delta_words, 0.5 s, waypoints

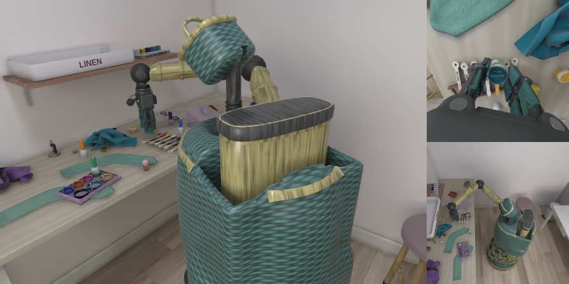R -312 495 1293, 0 100 1, -50 -1 86, 38. Base. Camera 597, -2 42 91, 100 4 0

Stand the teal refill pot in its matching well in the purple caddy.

R left 71 up 16 near 184 cw 9 close 5 B500500500
